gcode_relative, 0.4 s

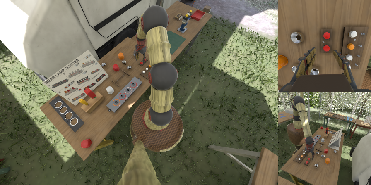R 592 -299 69, -1 0 -100, -96 -28 0, 68. Base. Camera 25 152 895, 31 -24 -92, -60 -80 0

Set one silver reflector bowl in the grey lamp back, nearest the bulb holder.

G91 G1 X19.9 Y-4.5 Z5.1 A-0.2 B-0.2 C15.8 S68.4
